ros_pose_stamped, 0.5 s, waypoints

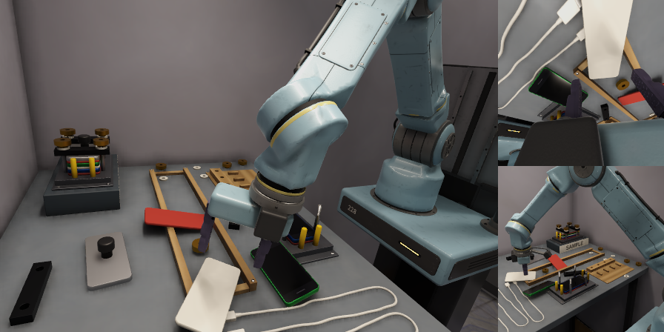R 601 176 66, 13 -8 -99, 86 -49 15, 67. Camera 769 461 318, -42 -84 -34, -91 41 11
pose: {position: {x: 0.6009, y: 0.1758, z: 0.0661}, orientation: {x: 0.864, y: 0.498, z: 0.035, w: 0.069}}
gripper: {position: 0.0674}

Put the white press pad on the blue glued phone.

pose: {position: {x: 0.6284, y: 0.1943, z: 0.0362}, orientation: {x: 0.881, y: 0.463, z: 0.042, w: 0.083}}
